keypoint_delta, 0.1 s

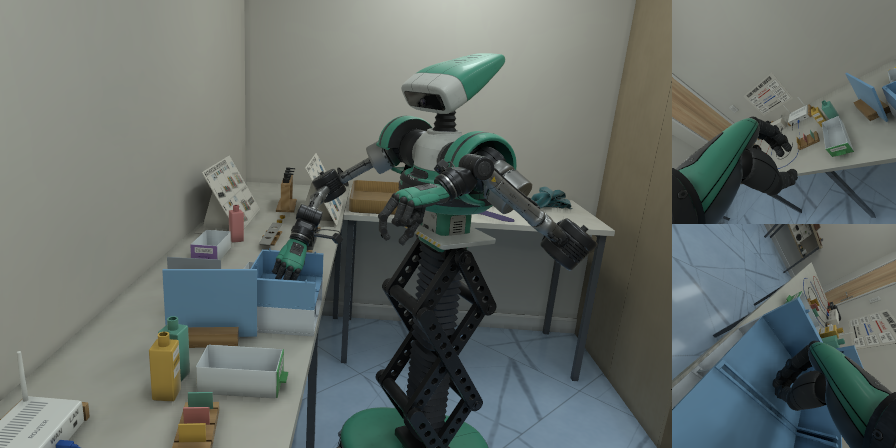R -118 621 1408, -35 94 3, -4 2 -100, 0, tips 14 39 124, 23 46 124, 6 50 124, -9 41 60, -21 40 54. L 138 346 1079, -33 94 -10, 90 35 26, 26, tips 15 -26 125, 23 -67 125, 7 -67 125, -10 -41 66, -22 -39 59. Base. Camera 719, 1 29 96, 100 -4 0

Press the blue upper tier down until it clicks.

R499512503501500503501501503t502505499i501504501m500500500r499501500l500501500 L498500500505502501497499498t500500500i500501500m500500500r500500500l500500500 B500500500
